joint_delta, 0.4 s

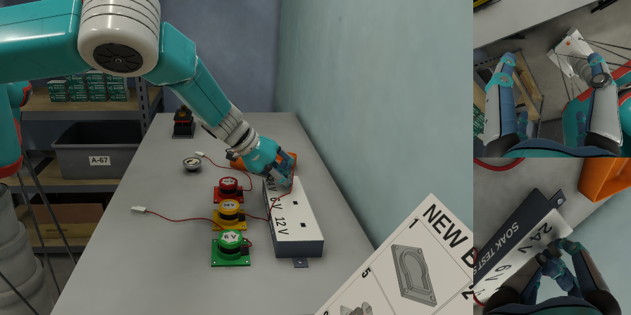R joints 96 61 -123 91 -136 40 -71, 628 -404 58, 66 -24 -72, 65 -30 70, 0, tips 0 24 80, 13 0 126, 0 -5 96, -10 0 124. L joints 145 48 -109 127 -44 58 -8, 277 87 254, 0 0 -100, 0 -100 0, 126, tips 0 73 123, 73 0 123, 0 -73 123, -73 0 123. Torso joints 401. Base. Camera 194 -931 441, 45 78 -44, 87 -49 1

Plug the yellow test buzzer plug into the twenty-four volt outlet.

R493496501494497498503501t500499504i489500495m500494491r510500495 L500499500499500501499500 B500500500
